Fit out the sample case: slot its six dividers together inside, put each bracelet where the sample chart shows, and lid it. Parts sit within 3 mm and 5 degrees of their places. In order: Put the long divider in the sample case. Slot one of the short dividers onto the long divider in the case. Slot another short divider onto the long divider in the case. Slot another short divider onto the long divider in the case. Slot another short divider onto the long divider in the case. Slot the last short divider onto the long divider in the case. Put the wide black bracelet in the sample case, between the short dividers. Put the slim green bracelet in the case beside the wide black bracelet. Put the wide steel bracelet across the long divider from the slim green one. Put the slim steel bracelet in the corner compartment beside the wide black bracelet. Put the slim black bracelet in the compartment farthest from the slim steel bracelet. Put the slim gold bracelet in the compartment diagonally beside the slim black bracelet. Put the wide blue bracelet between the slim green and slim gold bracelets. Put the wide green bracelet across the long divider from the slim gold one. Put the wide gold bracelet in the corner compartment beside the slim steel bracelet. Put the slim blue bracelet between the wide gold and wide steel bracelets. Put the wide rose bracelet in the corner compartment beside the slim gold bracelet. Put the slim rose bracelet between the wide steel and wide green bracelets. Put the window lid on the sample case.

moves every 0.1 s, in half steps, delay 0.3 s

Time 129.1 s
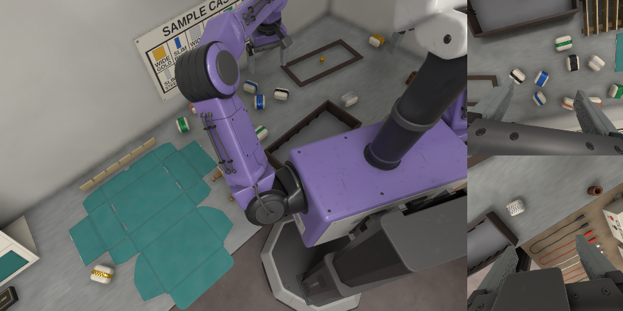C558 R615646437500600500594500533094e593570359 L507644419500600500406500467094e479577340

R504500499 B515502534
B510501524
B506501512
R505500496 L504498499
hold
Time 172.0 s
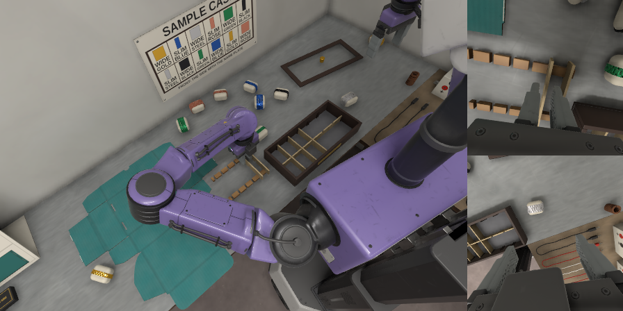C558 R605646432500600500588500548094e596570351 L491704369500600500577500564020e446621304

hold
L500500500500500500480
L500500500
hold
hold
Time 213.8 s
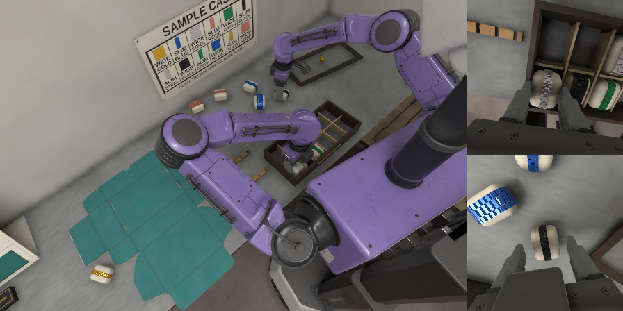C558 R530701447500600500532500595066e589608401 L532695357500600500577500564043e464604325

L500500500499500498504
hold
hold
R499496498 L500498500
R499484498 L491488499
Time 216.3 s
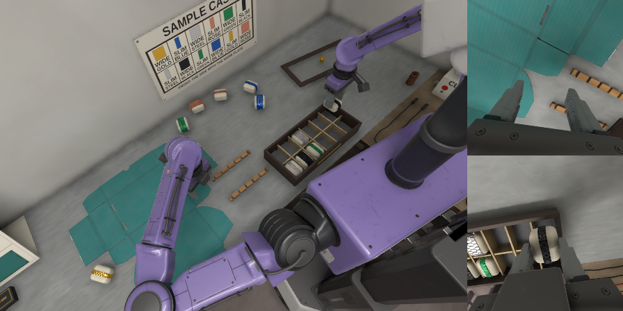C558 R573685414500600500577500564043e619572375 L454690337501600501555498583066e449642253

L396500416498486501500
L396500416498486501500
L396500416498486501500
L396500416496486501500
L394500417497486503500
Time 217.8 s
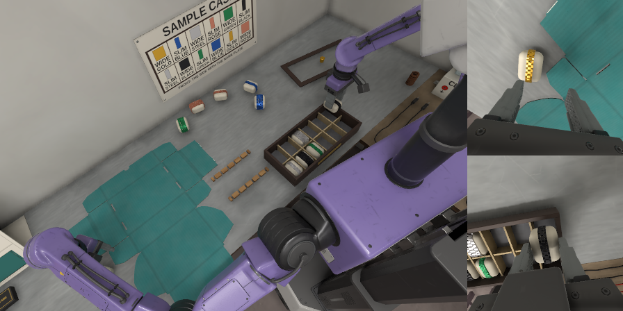C558 R573686414500600500577500564043e618572375 L385692281502600501527499596066e457658244

L497502499499500503500
L500498500
hold
hold
R501510497
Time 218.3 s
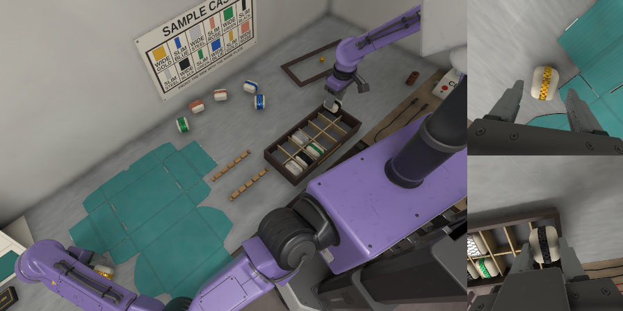C558 R573685414500600500577500564043e618572375 L380697277501600500523499597066e456656245

R501524497
R503538497
R502544499501500502500
R500538500
R500528500
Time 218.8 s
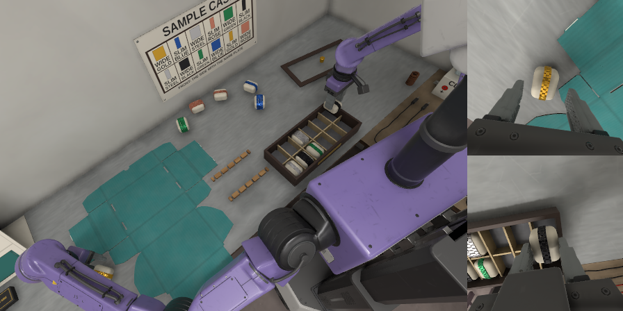C558 R573687414501600500577500564043e617572376 L380697277500600500523500597066e456656245

R500514500
hold
hold
hold
L500510500
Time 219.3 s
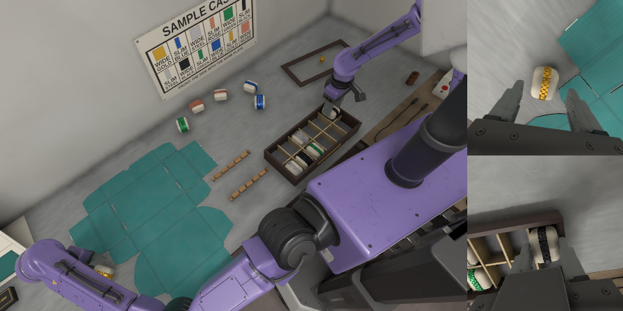C558 R573695414500600500577500564043e614575380 L380697277500600500523500597066e456656245

L500522500500502500500
L501532497
L501530497
L501520497
L500508500
hold
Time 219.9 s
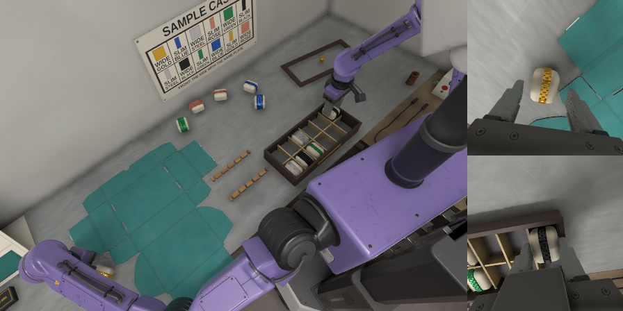C558 R573695414500600500577500564043e614575380 L380700277500600500524500597066e457658245

R501500502500500500510 L500500500500500500464
R500500500500500500504
hold
hold
R501498502 L500496500
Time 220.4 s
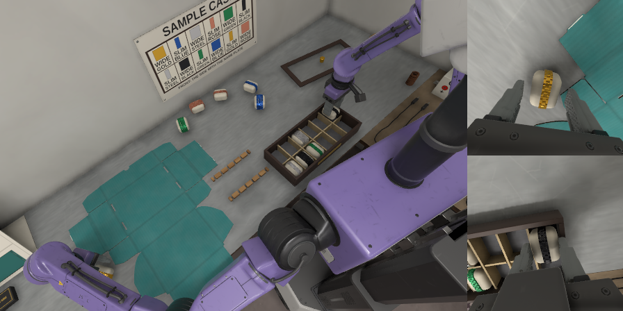C558 R573695414500600500577500564053e614575380 L380702276500600500524500597043e457658245

R497486508 L500484500
R489472517500502500500 L501462502
R474460534500512500500 L503428503
R463458549500522500519 L511402506
R453460561500534500500 L534402527500494500500
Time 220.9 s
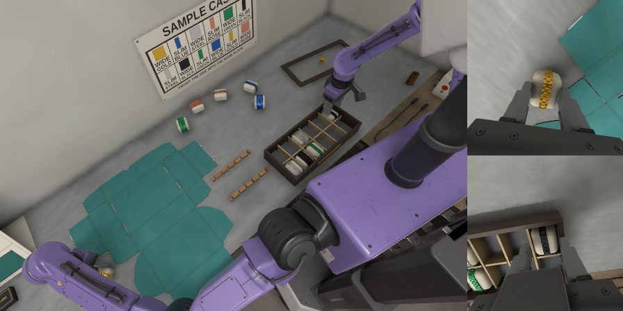C558 R572694415500600500577500564047e614575380 L380701276500600500524500597043e457658245

R448464570500540500500 L561422551500484500500
R445466573500544500500 L585454570499472498500
R444468576500546500500 L599476577499464498500
R445470573500546500500 L605492581499458498500
R445470573500546500500 L606498583501458497500e512494482
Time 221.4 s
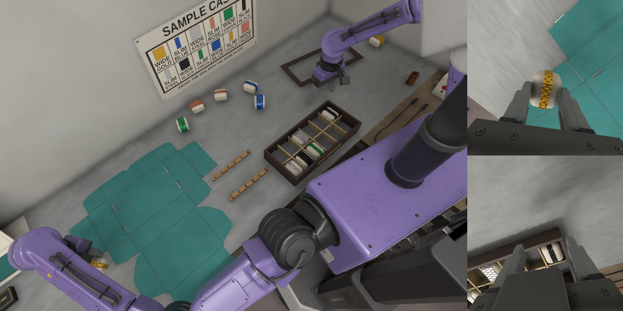C558 R563685427500600500589500546066e610576380 L387683282499600501518500598043e457653243

R445472573501546502500 L606500583501456497500e505492491
R448472570501544502500 L606500585501458497500
R458478557501534502500 L606500585501458497500
R472484539502524499500 L606500583501458497500
R486492520502512499500 L606500583501456497500
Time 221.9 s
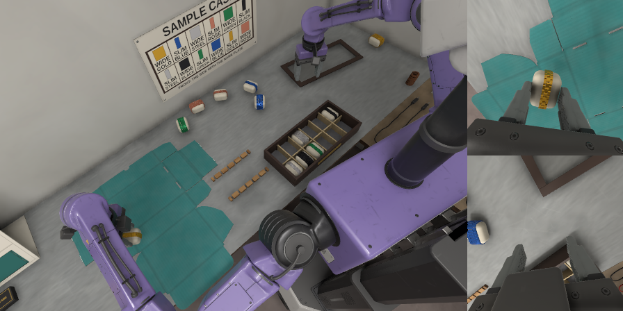C558 R550678443500600500599500511066e598583385 L410681301499600500487500599043e460652239

L606500583501456497500
L606500583501458497500
L606500583501458497500
L606500585502458499500
L606500585502456499500
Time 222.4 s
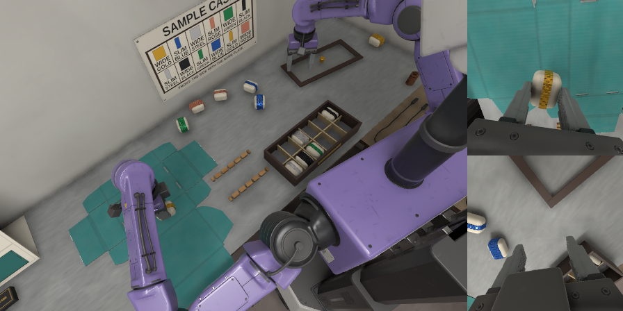C558 R545675450501600500600499497066e593588388 L435681321499600500452500588043e456645242

L607500583502458499500
L609500580501458497500
L612500577501458497500
L614500571501456497500
L617500568502456499500
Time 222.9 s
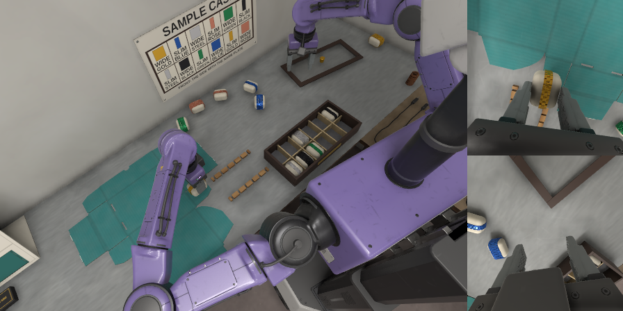C558 R545675450500600500600500497066e593588388 L456681338499600500428499570043e449638254

L619498563502458499500
L621500558502458499500
L622500553501458497500e512448620
L624500553501456497500e522452622
L625498550501456497500e535452624
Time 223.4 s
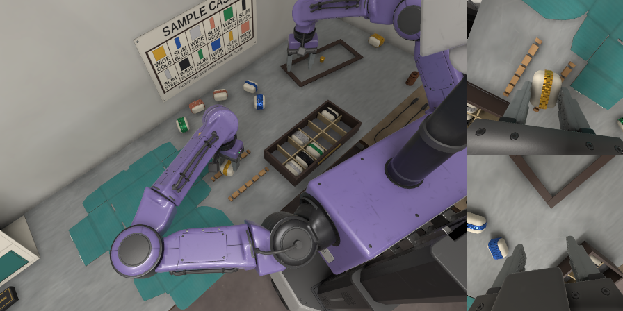C558 R545675450500600500600500497066e593588388 L484681355499600500408499540043e443623283

L627498549501456497500e548448623
L627498549502458499500e562450620
L627500549502458499500e573454615
L624500548502458499500e583460607
L624500548501456497500e590464598
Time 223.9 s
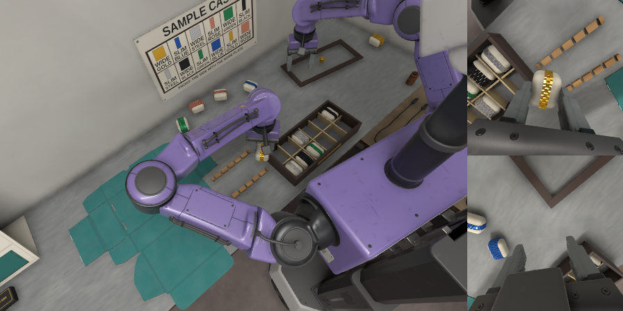C558 R545675450500600500600500497066e593588388 L512681367499600499400499507043e452611311

L624500548501456497500e598468591
L627500549501456497500e605472581
L627498549502458499500e612478572
L627500549502458499500e615486564
L625500550504458499500e618492555
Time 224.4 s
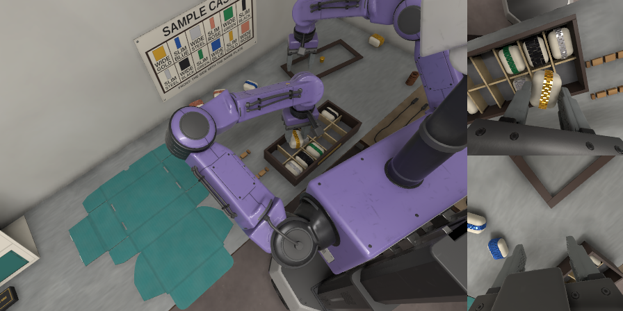C558 R545675450500600500600500497066e593588388 L539681378499600499404499474043e473603334

L622506549503458497500e617500547
L612512544503460497500e611508538
L584522534502468499500e586514529
L554526522502478499500
L526520511502488499500
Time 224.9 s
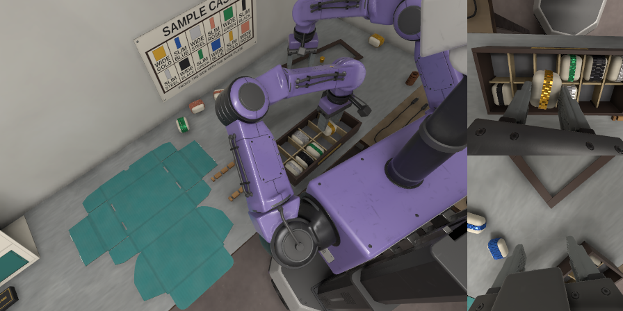C558 R546675450500600500600500497066e593588388 L567682389500600499417499445043e499602346

hold
hold
hold
hold
L500510500
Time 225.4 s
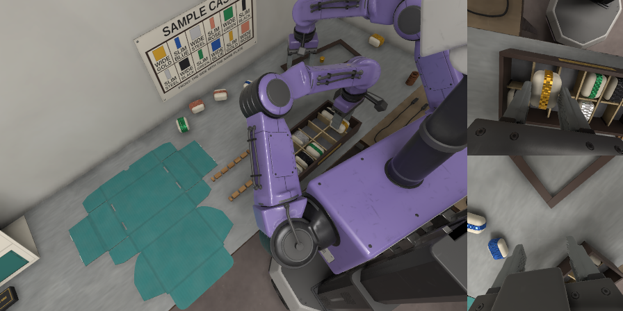C558 R545675450500600500600500497066e593588388 L574685391500600500423500436043e507604349

L500522500
L500540500
L500550500
L500552500499498498500
L500548500e501526513
L499538498
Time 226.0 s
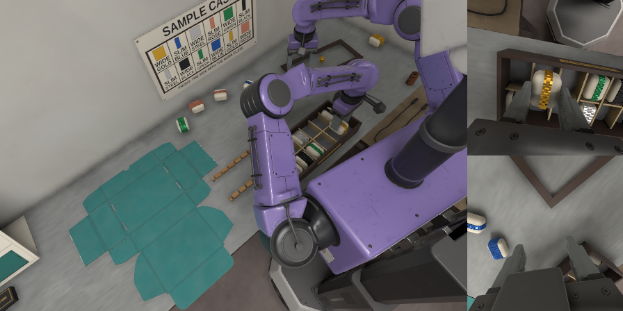C558 R545675450500600500600500497066e593588388 L574689392500600500423500436043e508605349

L499528498
L500514500
hold
L500500500
hold
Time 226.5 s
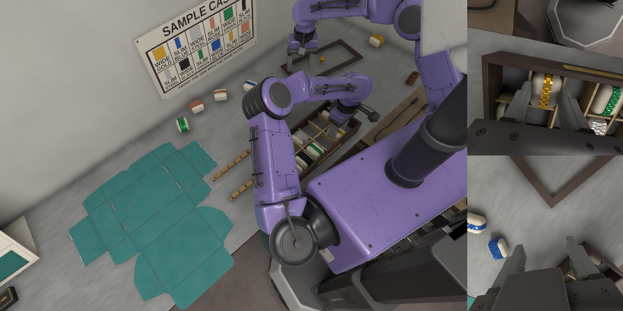C558 R545675450500600500600500497066e593588388 L574699392500600499423500436043e508610352

hold
L500500500500500500510
L500500500500500500504
L500492500
L500476500
L488460503
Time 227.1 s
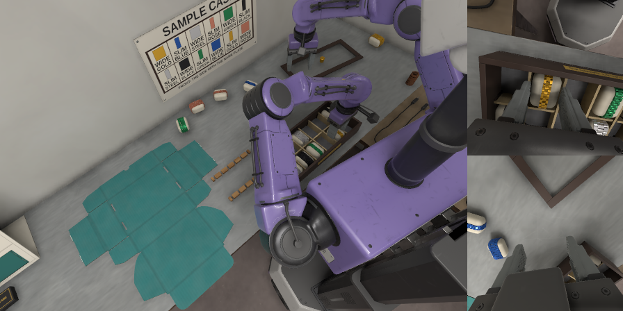C558 R545675450500600500600500497066e593588388 L574700392500600500423500436053e509610352

L467452504e468476485
L436456508501502502519e443480481
L407470515501506502500
L384484517501508502500
L374494519501508502500e409500471
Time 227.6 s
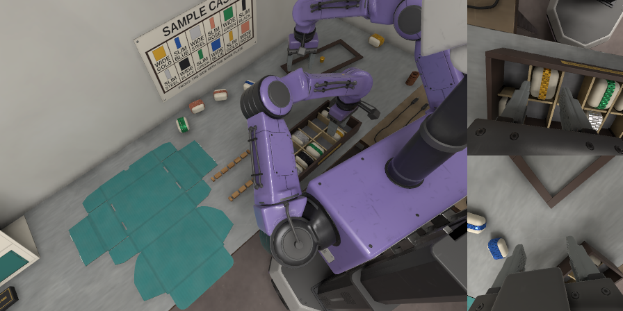C558 R546675450500600500600500497066e593588388 L572694392500600500423500436047e506607350

R495502498 L371498521501508502500e410506468
R488504496 L372500520501508502500e414512467
R470512490 L371502521501508502500e422512464
R451518485 L372500520501508502500e427514462
R431526478 L371500521501508502500e433516460
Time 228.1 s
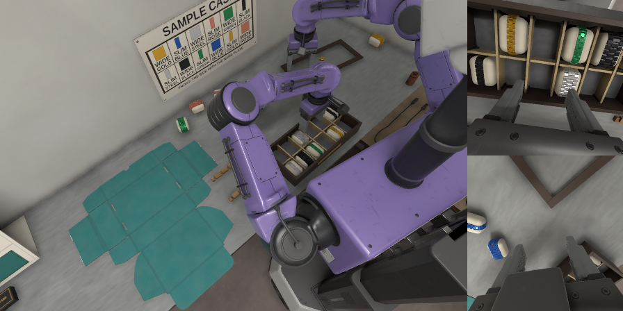C558 R545675450500600500600500497066e592588388 L545690396500600501420500441066e484606343

R420532476 L371500521501508502500e437520460
R412534472 L372500520501508502500e442522461
R409536471 L372500520501508502500e449522462
R411538470 L372500520501508504500e454522464
R414542471e461560509 L372500520501508504500e460524468
